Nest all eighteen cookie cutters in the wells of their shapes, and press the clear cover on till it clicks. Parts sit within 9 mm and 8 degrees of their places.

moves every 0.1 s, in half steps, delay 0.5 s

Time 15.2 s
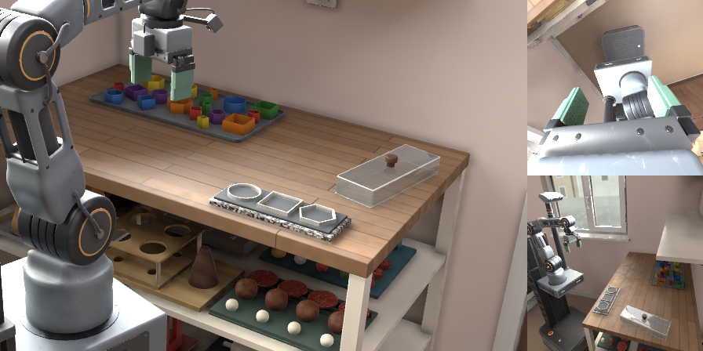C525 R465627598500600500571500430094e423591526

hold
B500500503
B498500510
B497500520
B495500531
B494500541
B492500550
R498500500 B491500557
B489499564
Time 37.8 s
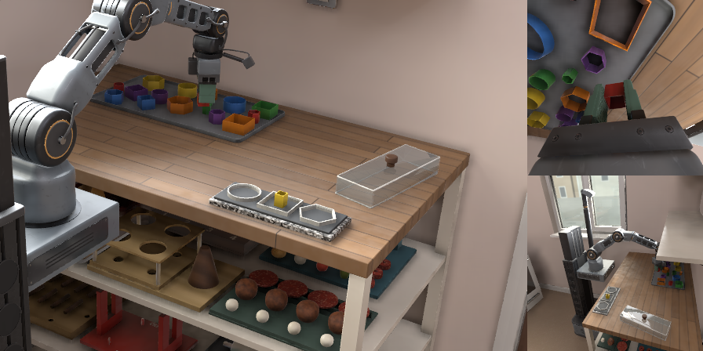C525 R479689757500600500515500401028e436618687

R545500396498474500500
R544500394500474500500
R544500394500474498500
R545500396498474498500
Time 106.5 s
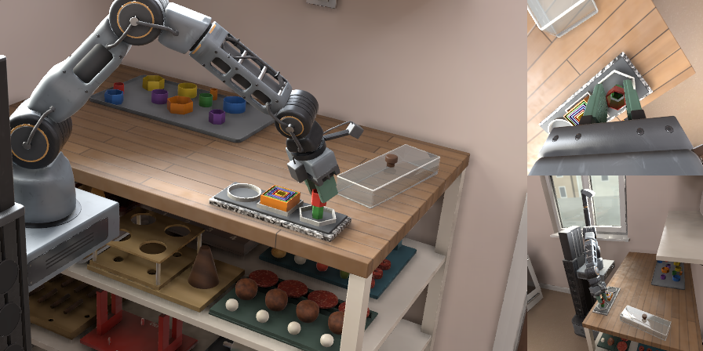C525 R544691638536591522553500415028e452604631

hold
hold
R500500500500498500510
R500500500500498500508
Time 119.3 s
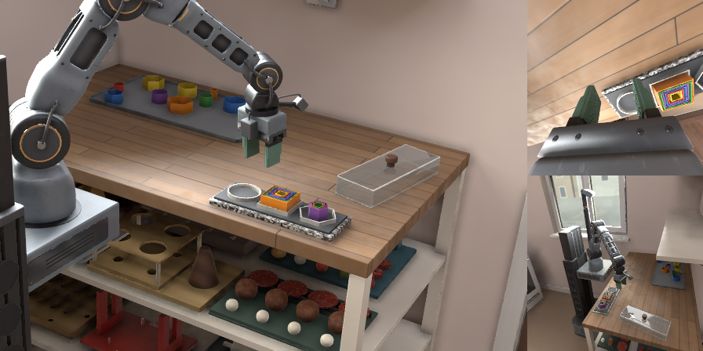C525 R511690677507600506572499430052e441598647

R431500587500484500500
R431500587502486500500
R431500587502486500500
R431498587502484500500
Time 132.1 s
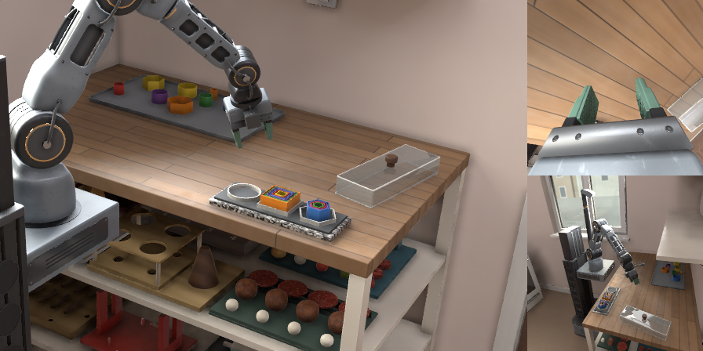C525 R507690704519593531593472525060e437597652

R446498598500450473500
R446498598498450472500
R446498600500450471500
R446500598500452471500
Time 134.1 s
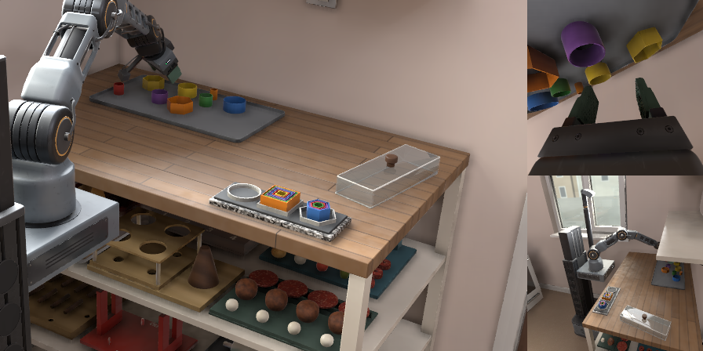C525 R448689810528571565422477558060e418624698

R496508511
hold
R502500500502500500500
hold
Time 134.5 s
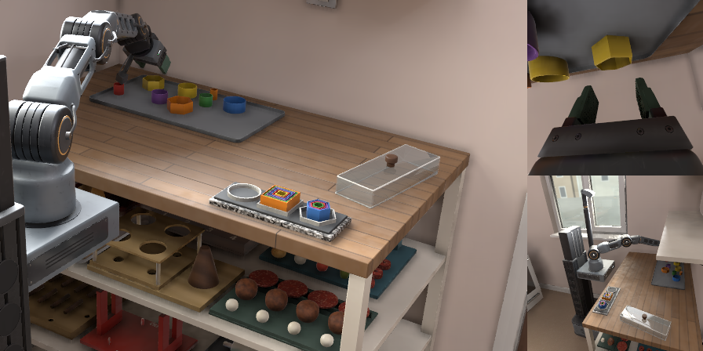C525 R440690825528567569409497540060e414642708

R502500500
hold
hold
R504512499500502500500
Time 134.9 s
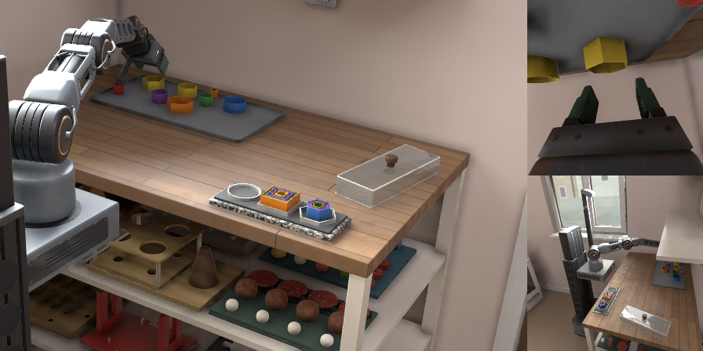C525 R439692828529566570408500538060e413649710

R508524498
R506534499500502500500
R502536498500502500495
R500528498
R500514500500500500495
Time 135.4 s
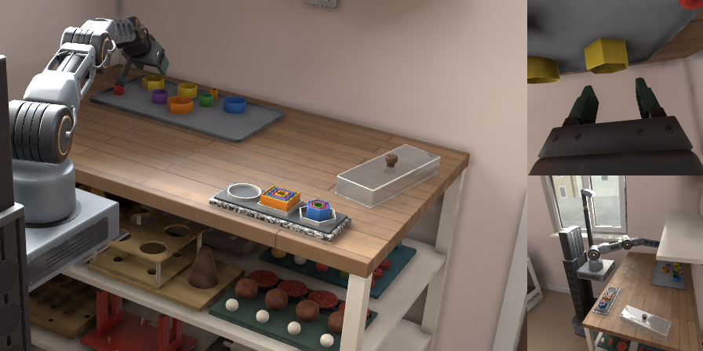C525 R439692827529566570408500538060e413648709

R500504500500500500495
R500502500
R500500500498500500495
hold
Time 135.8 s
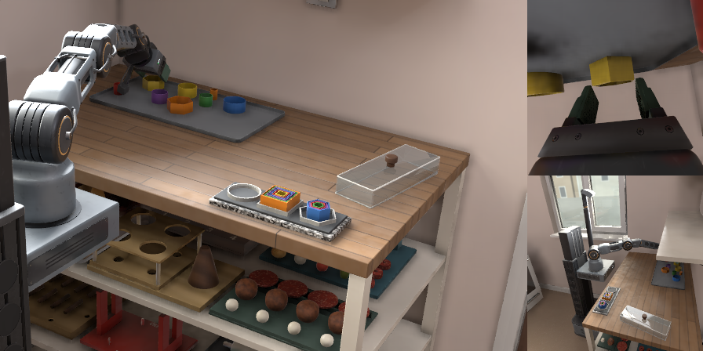C525 R440698827530566569408500540060e413651710

R500500500500500500495
hold
R500500500500500500495
R500500500500500500504
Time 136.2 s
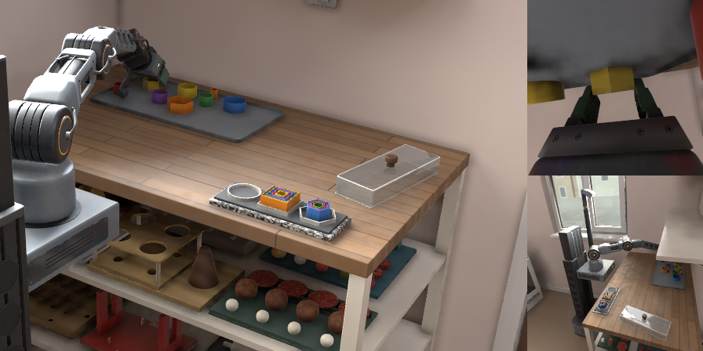C525 R440700827530565569408500540055e413651710

hold
hold
R500478500
R502456498500500502500
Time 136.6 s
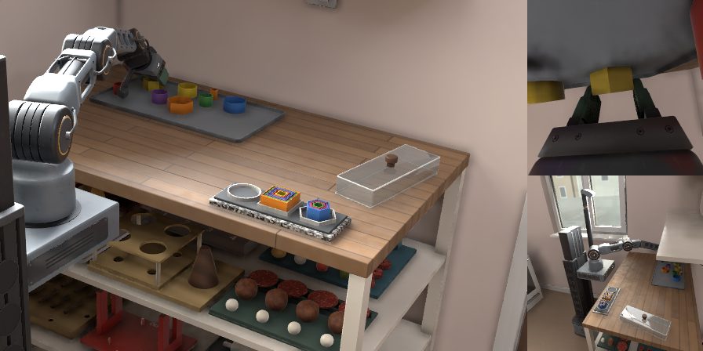C525 R440700827530566569408500540051e413652710

R506446489499502504500
R515452476497508507500
R527458455493514514500
R536464433491520523500
R547474414490526527500
R551484405488532527500
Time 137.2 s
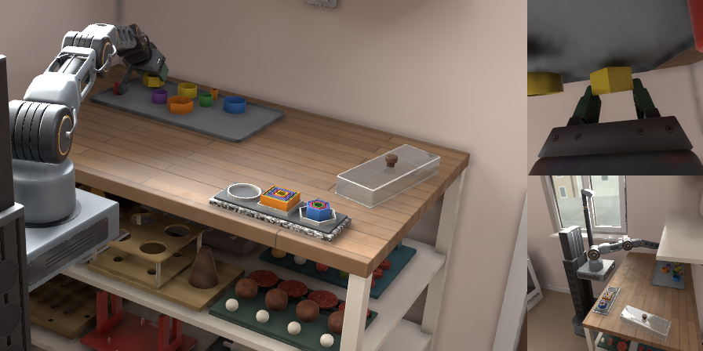C525 R440696827530566569408500540051e413649710

R554492400486534528500
R553500398485536526500
R555504398485536526500
R556504400485538524500
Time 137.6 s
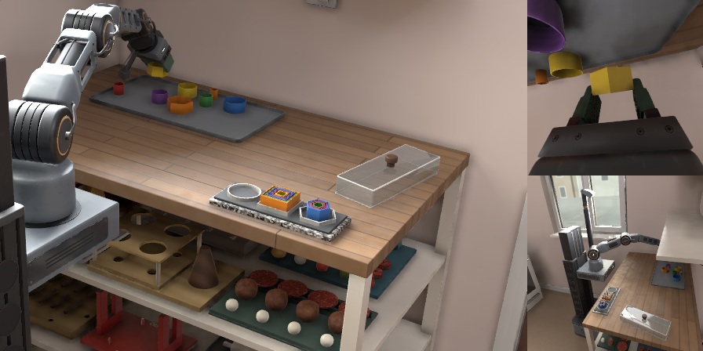C525 R445687818529571564413492548051e416634705

R556502400484540522500
R555502398484540520500
R555502398483540518500
R555502398483540518500
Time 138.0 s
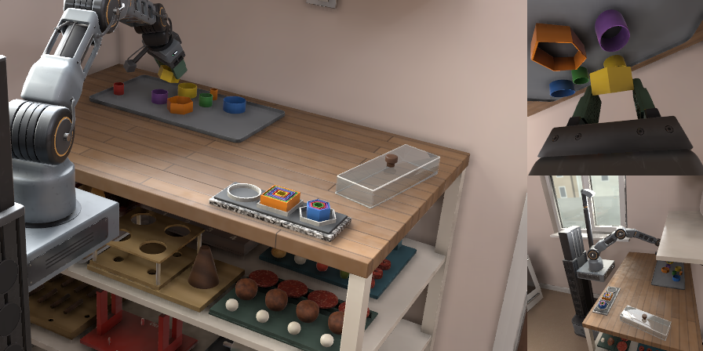C525 R456684797527582550430481568051e420619694

R554502400483540516500
R555502398482542512500
R555502398482542510500
R556502400484542510500
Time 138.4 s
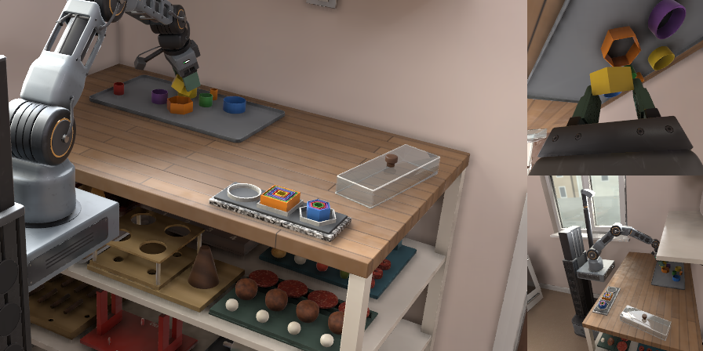C525 R467685776525591534455480587051e424610685

R555502398483544508500
R555500398480544504500
R556500400480542502500
R556502400482542502500
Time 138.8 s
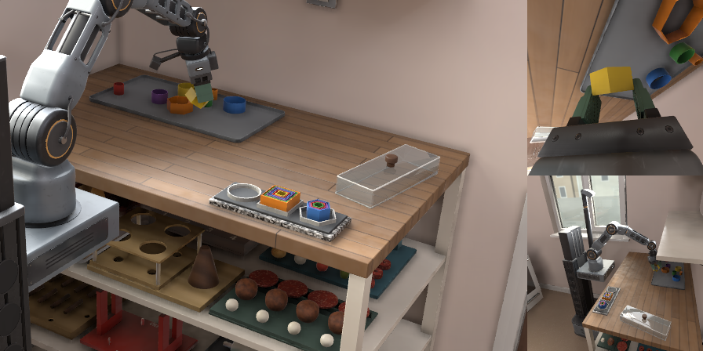C525 R479685754521596516485487598051e428606678

R555500398482542500500
R553498398481542498500
R554498400480542494500
R556500400478542493500
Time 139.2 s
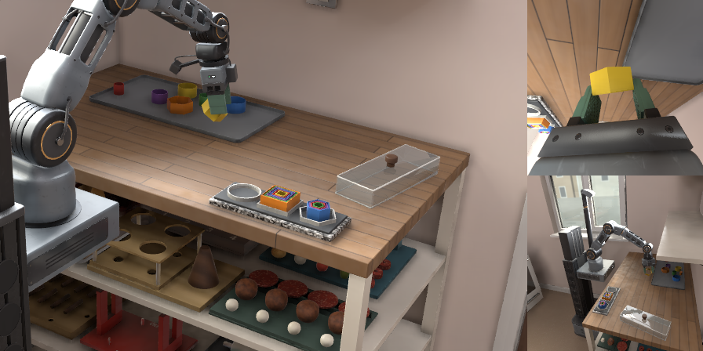C525 R490685732518598498517499599051e433604672

R556500400478540493500
R556500400479540490500
R556498400479538488500
R554498400479538486500
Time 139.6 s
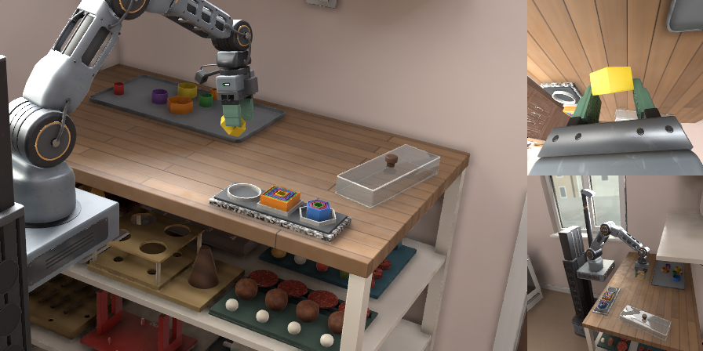C525 R501685711514597481546511588051e438603667

R554498400478538484500
R556498400478538482500
R556498400477536480500
R556498400477534480500
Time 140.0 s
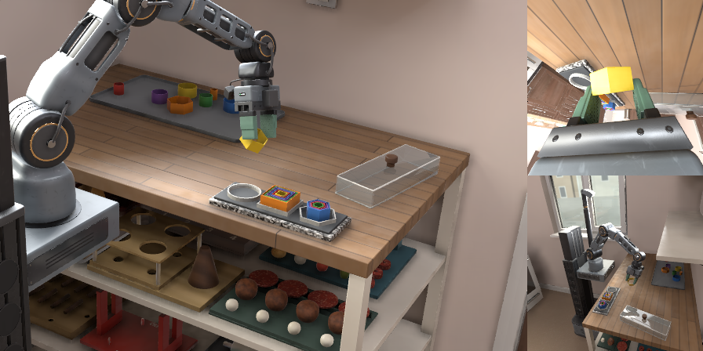C525 R513685689510592463571520568051e444605663

R556496400477532478500
R555498404476530477500
R547502416479526478500
R538506430484522481500
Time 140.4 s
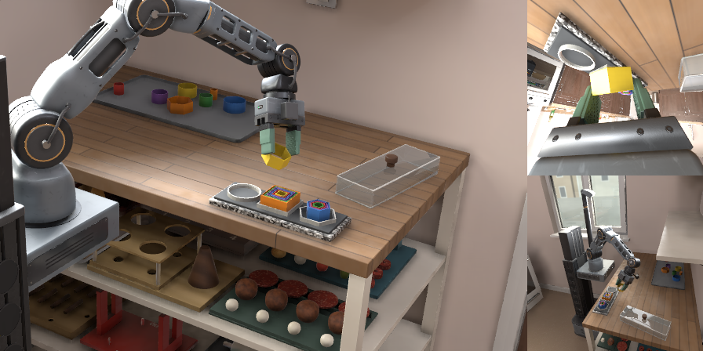C525 R524685667507584446589520542051e451609659

R528510451489514486500
R518514469492508492500
R509512486495504497500
R505506495498502498500
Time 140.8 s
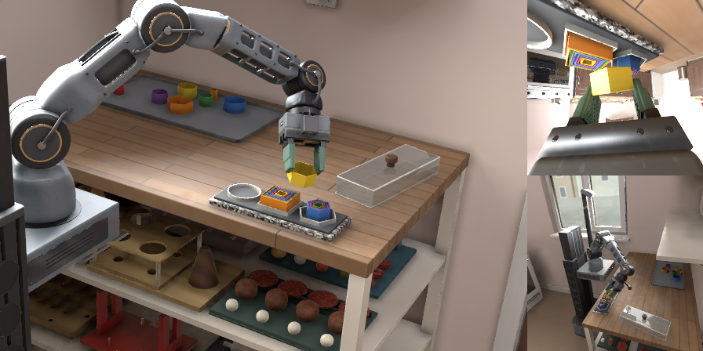C525 R535684646504573432598510516051e460615654

hold
hold
hold
R498508500
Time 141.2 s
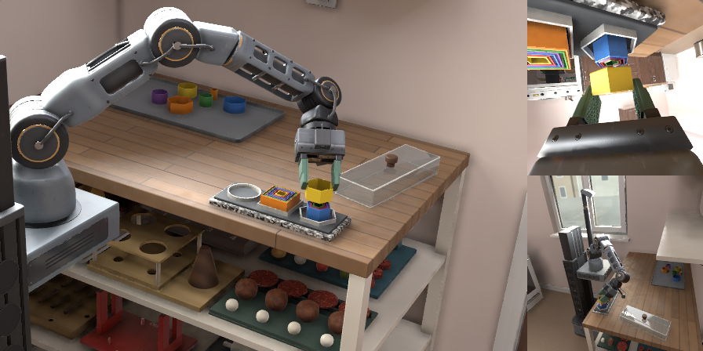C525 R541686635502566425600501503051e465620651

R498516498502502500500
R500524498
R500530500
R500534500
R500532500
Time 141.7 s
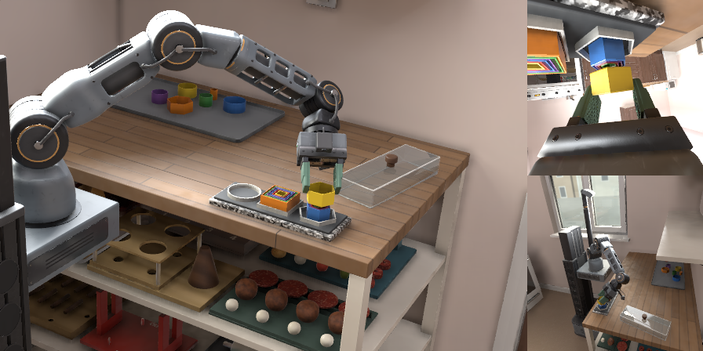C525 R542687634502565424600500503051e466621651

R500522500
R500512500
hold
hold
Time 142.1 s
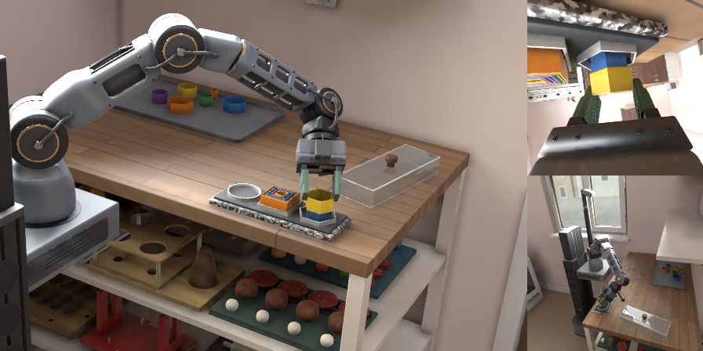C525 R542692634501566425600500502051e467623651

R500504500500500500510
R500504500500500500508
hold
hold
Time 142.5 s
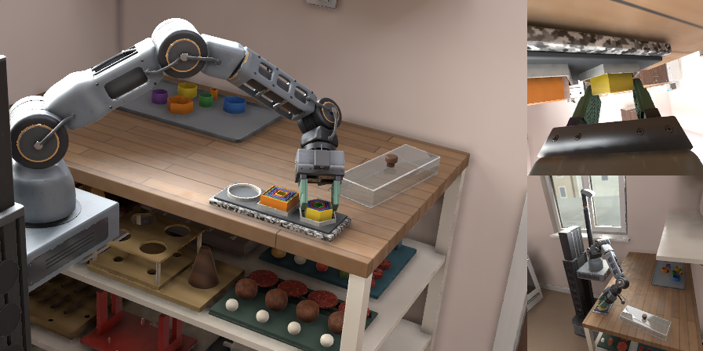C525 R542696634501566425600500502051e468625652

hold
hold
R500488500
R500468500
R497458507502500500508
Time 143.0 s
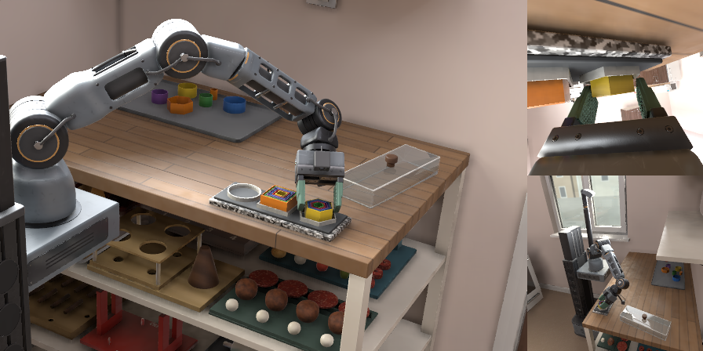C525 R542697634501566425600500502060e468626652

R492462518503502497500
R481476535505504497500
R469490556511506494500
R458500579514506491500
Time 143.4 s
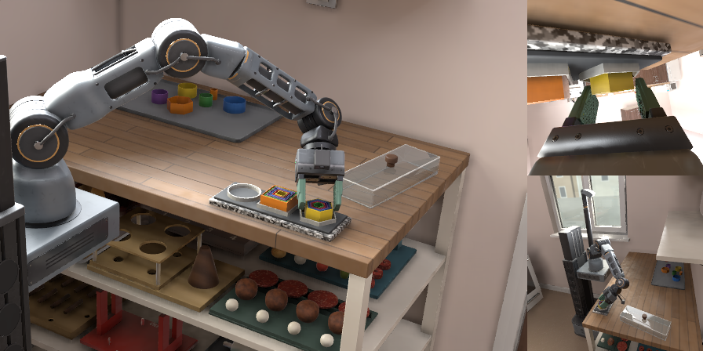C525 R542695634501566425600500502060e468625652

R449504593518508490500
R446502600521508491500
R447502602521510491500
R445502602520510489500
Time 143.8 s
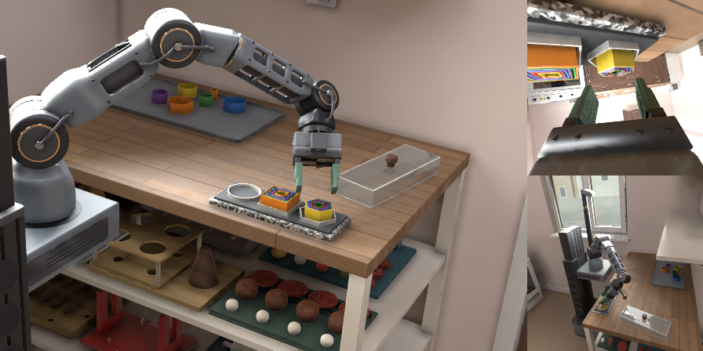C525 R539688639501568427600498500064e465621652

R445504602521510491500
R447502602521510491500
R447502602521512491500
R445502602523512491500
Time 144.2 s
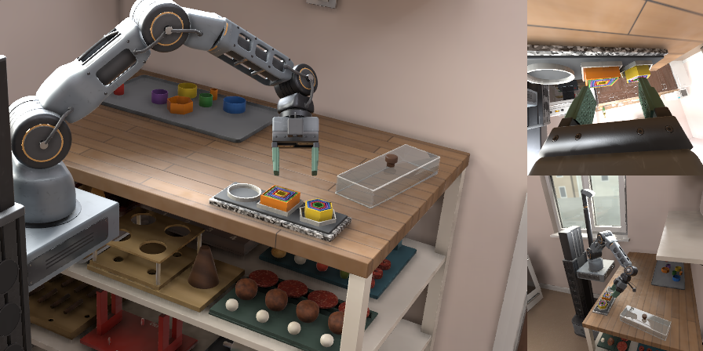C525 R529689659503577437599491494068e458615658

R447502602523510493500
R447502602521510493500
R447502604521512493500
R445502602521512493500
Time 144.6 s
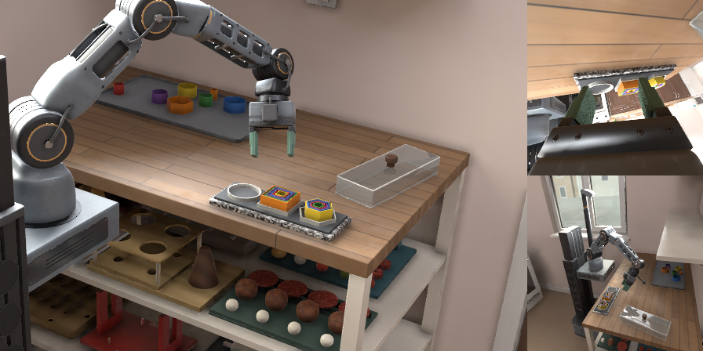C525 R517689681505585448598485485068e451611664

R447502602521512495500
R447502604521512495500
R447502602521512495500
R447502602521512495500
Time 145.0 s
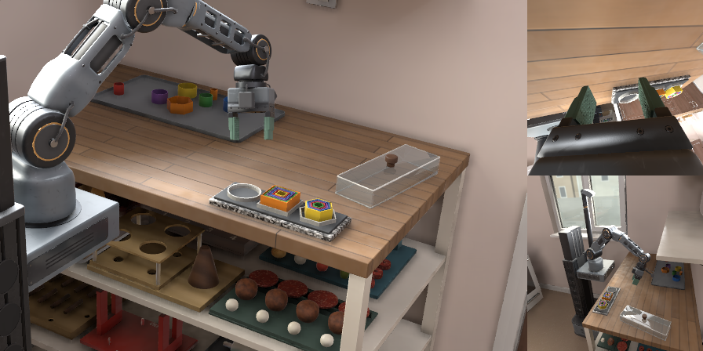C525 R506690703507592461595482475068e445610670

R447500602521510495500
R447502604521510495500
R447502604522512497500
R447500604522512497500
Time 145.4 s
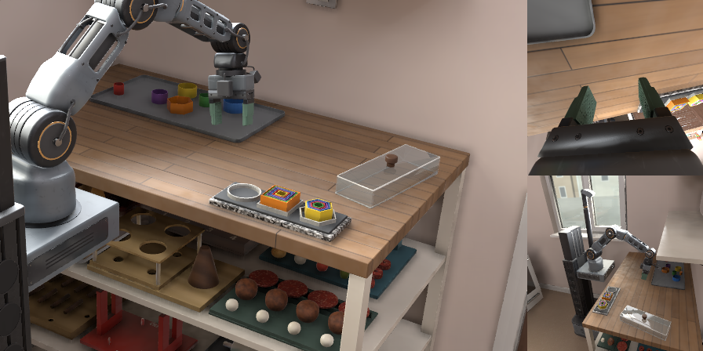C525 R494690725508597475592483464068e440611676

R447500602522512497500
R447500602522512499500
R449500603522512499500
R452504597520510498500
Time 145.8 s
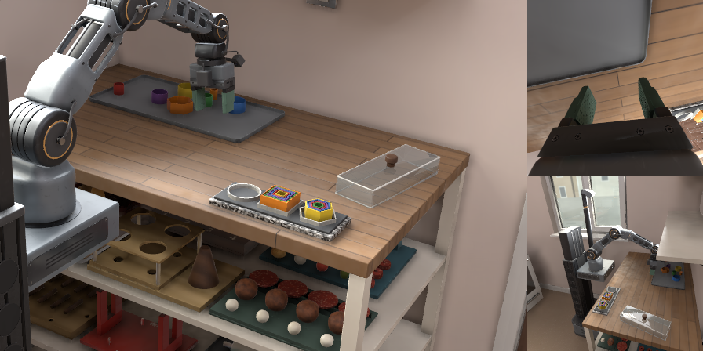C525 R483690747510599489588486454068e435614683

R457510583518508498500
R469516562514506499500
R482518541510506500500
R491516523
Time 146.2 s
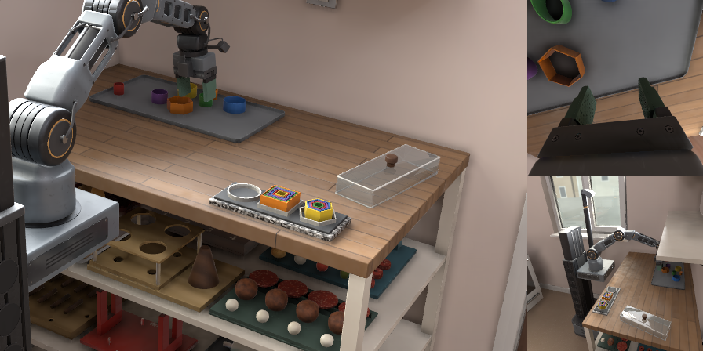C525 R471690769511599504583493444068e431620691

R496508511
R499502504502500500500
R500500500
hold
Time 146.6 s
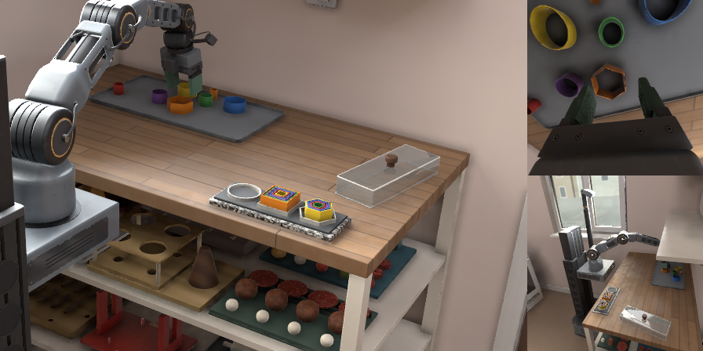C525 R463692785513598514579499439068e427629699

hold
R502514498500502500500
R500528498500504502500
R500538498
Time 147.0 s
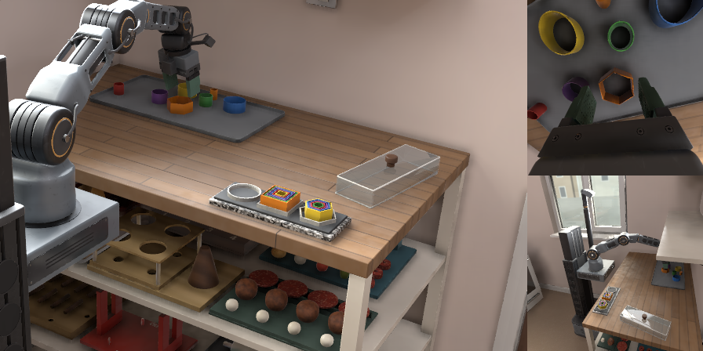C525 R462694787513598516578500438068e427632701

R500538500500502500495
R500528500
R500514500500500500495
hold
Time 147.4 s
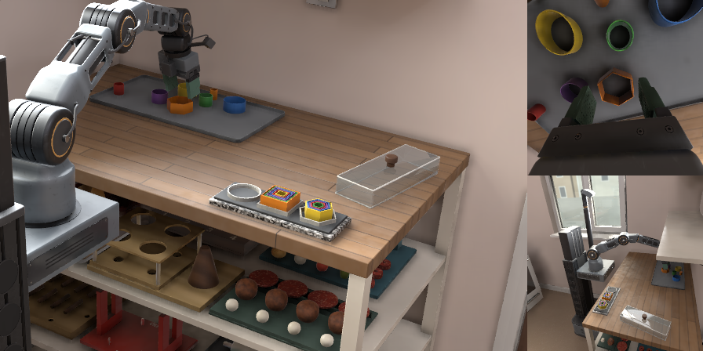C525 R462696787513598516578500437068e427632700

R500500500500500500495
R500500500
R500500500500500500495
hold
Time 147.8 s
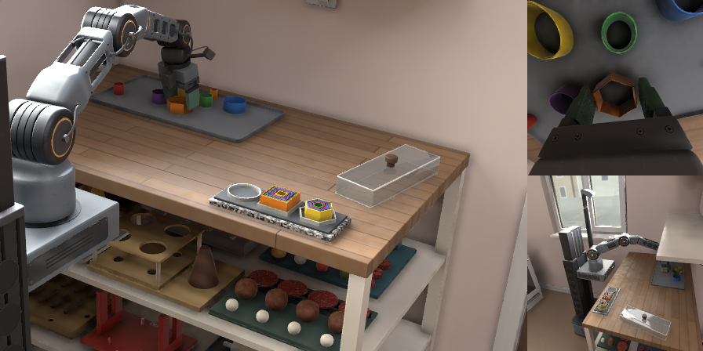C525 R462703787513598516577500436067e427634701

R500500500500500500495
R500500500500500500504
hold
hold
R500478500
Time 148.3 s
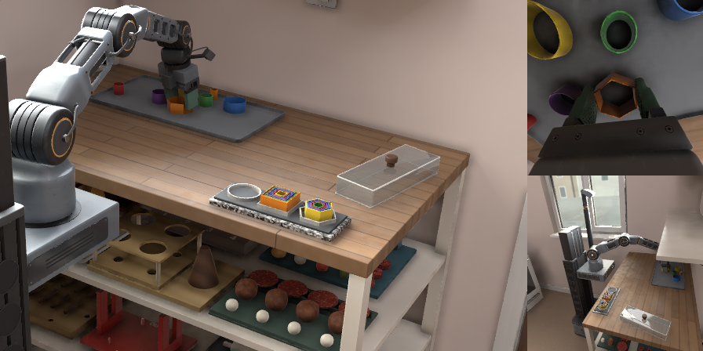C525 R462703787513598516577500436059e427634701

R502458498
R506446489
R515450476500502500500
R527456453
R536462433500504500500
R547470416500506500500
R553478406498506500500
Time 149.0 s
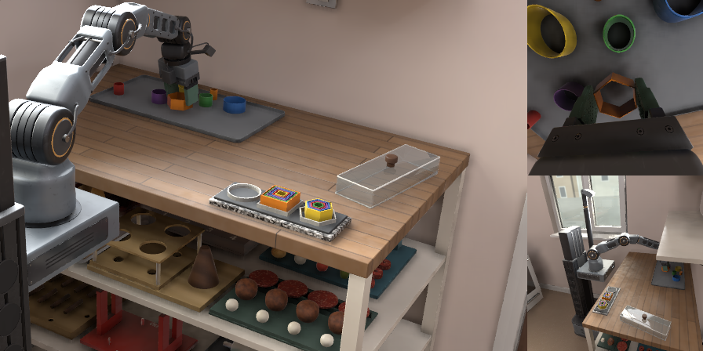C525 R462699787513598516577500436059e427632701

R554488400498508500500
R554494400498508500500
R556498400500506500500
R556500400500506500500
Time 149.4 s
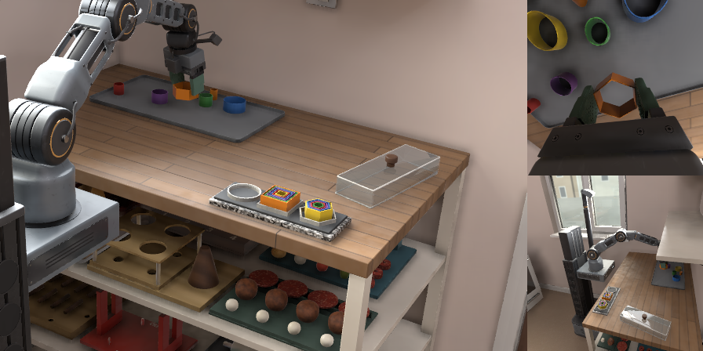C525 R467689777513598516576501435059e428621693

R556500400500508500500
R554500402498508500500
R554500402498506498500
R556498400500506498500
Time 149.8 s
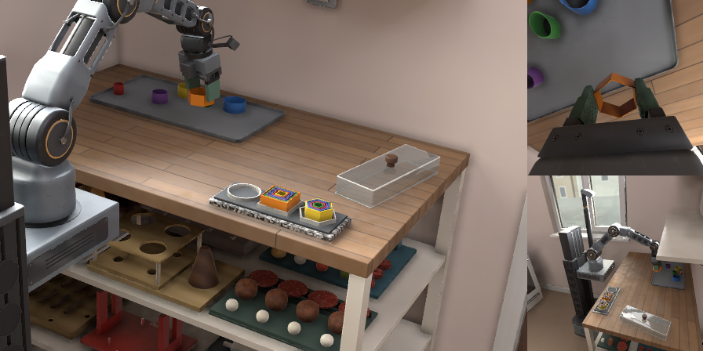C525 R478686757514598515572500431059e431609681

R556498400500506500500
R556500400498508500500
R556502402498508500500
R554500402500506500500
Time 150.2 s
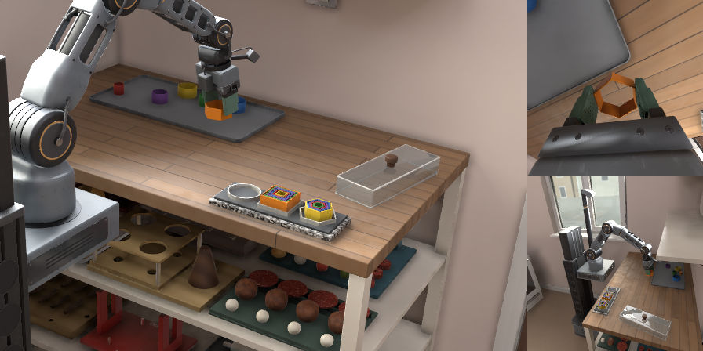C525 R490686735514598515569501427059e433602669

R554500400500506500500
R556500400500508498500
R556500402498508498500
R554498402498506500500
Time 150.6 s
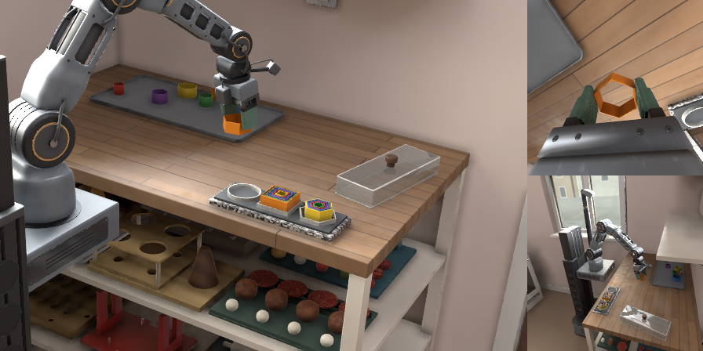C525 R502686714515598514565501424059e435599660

R556500402500506500500
R556500400500506500500
R556500400498508500500
R556500400498508498500
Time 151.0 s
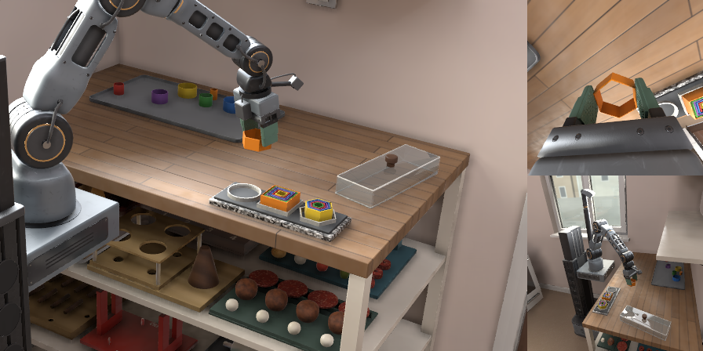C525 R513686692516598514562501421059e439598652

R556500402500508498500
R555500404500506500500
R547504414500506500500
R540510430
